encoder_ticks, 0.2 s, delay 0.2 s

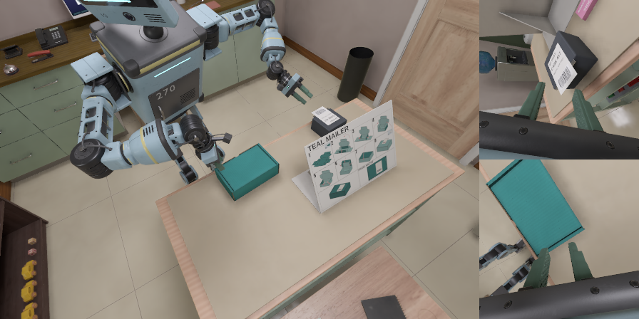R joints 107 34 -84 103 84 -79 8, 511 -96 208, 12 23 -97, 87 -50 -1, 30. L joints 98 90 -111 125 -8 -46 14, 473 475 142, 85 19 -48, -47 -13 -87, 44. Torso joints 442. Base. Camera 995 -343 917, -50 35 -79, 67 74 -10
3261,2439,1096,3215,3008,1146,2138,30,3158,3073,788,3468,1952,1522,2212,44,442,0,0,2048

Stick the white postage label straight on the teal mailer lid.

3261,2439,1096,3215,3008,1146,2138,30,3122,3096,749,3345,1524,1725,2525,44,442,0,0,2048
